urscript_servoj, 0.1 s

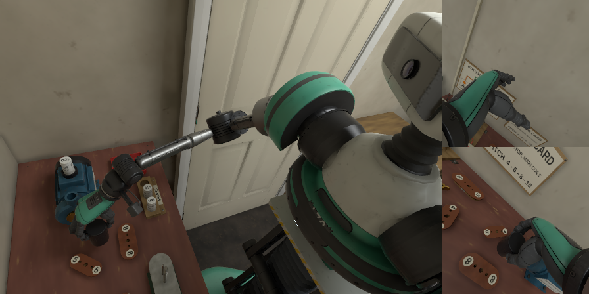R joints 13 43 -22 100 36 -58 15, 500 -272 968, 1 0 -100, 98 18 1, 44, tips 15 18 124, 24 76 125, 6 77 125, -9 41 58, -21 40 53. L joints 39 22 -8 134 16 -88 95, 504 163 1429, 70 -65 -30, -70 -71 -8, 96, tips 15 12 123, 21 -106 124, 4 -106 125, -13 -107 122, -28 -104 102. Torso joints 438. Base. Camera 419 119 1671, -39 -61 -69, -91 38 18
servoj([0.2328, 0.7578, -0.3854, 1.7421, 0.6337, -1.0170, 0.2581]) # right
rq_move(139) # right
set_thumb([0.015, 0.018, 0.124]) # right
set_index([0.024, 0.076, 0.125]) # right
set_middle([0.006, 0.077, 0.125]) # right
set_ring([-0.009, 0.041, 0.058]) # right
set_little([-0.021, 0.040, 0.053]) # right
servoj([0.6721, 0.3925, -0.1352, 2.3325, 0.2843, -1.5313, 1.6641]) # left
rq_move(0) # left
set_thumb([0.015, 0.012, 0.123]) # left
set_index([0.021, -0.106, 0.124]) # left
set_middle([0.004, -0.106, 0.125]) # left
set_ring([-0.013, -0.107, 0.122]) # left
set_little([-0.028, -0.104, 0.102]) # left
set_torso([0.438])
set_base([0.000, 0.000, 0.0000])

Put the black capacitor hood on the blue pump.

servoj([0.3000, 0.8334, -0.3556, 1.7966, 0.8086, -1.1045, 0.1397]) # right
rq_move(178) # right
set_thumb([0.017, 0.039, 0.120]) # right
set_index([0.023, 0.064, 0.123]) # right
set_middle([0.006, 0.066, 0.122]) # right
set_ring([-0.010, 0.042, 0.057]) # right
set_little([-0.021, 0.040, 0.052]) # right
set_base([0.000, 0.000, -0.0001])
